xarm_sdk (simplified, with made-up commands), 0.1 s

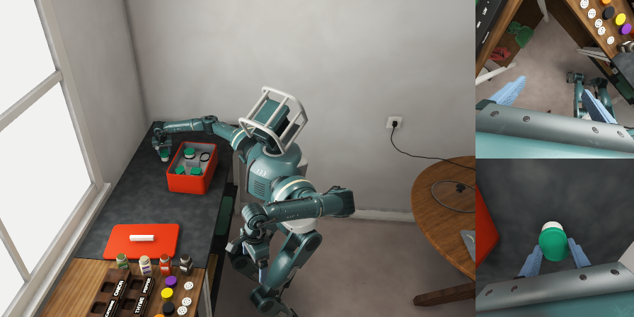R 367 -737 43, -7 -24 -97, 96 -29 0, 49. L 344 471 366, 0 0 -100, 0 -100 0, 110. Base. Camera 687 1197 1351, -31 -75 -58, -92 39 -2
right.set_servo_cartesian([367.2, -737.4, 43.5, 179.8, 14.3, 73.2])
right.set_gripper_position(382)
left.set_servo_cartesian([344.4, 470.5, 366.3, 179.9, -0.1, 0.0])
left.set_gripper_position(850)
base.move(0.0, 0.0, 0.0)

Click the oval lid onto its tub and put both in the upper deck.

right.set_servo_cartesian([366.8, -736.9, 54.5, 179.9, 14.3, 72.7])
right.set_gripper_position(306)
left.set_servo_cartesian([345.4, 468.2, 367.7, 180.0, 0.0, 0.0])
